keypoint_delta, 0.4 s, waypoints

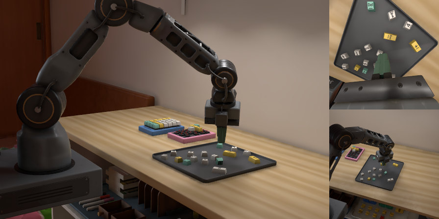R 169 332 1208, 4 97 22, 98 0 -20, 0. Base. Camera 407, 0 21 98, 100 -2 0

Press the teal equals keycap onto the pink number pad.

R506530445447492511498492540 B500500500
